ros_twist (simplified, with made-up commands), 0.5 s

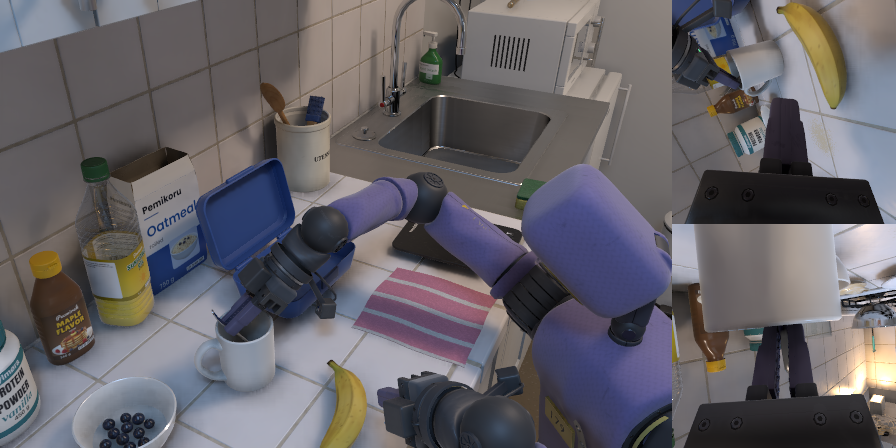R 515 -215 107, 77 13 -63, -17 98 0, 7. L 362 -20 121, 25 -81 -53, 3 56 -83, 0. Camera 549 426 647, -23 -82 -52, -96 27 0

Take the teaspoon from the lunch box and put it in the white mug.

right_twist: {linear: {x: 0.000, y: -0.001, z: -0.004}, angular: {x: 0.00, y: 0.00, z: 0.00}}
right_gripper: {position: 0.022}
left_twist: {linear: {x: 0.000, y: 0.000, z: 0.000}, angular: {x: 0.00, y: 0.00, z: 0.00}}
left_gripper: {position: 0.000}
